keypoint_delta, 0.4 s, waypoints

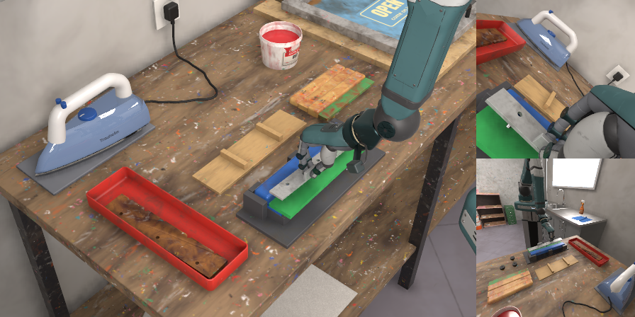R 134 863 910, -13 99 7, -75 -14 65, 0, tips 16 41 124, 21 55 125, 3 55 125. Base. Camera 955, -1 67 74, 100 1 0

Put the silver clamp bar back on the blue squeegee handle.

R500506500501500501501500501t508544470i497470481m503481489 B500500500
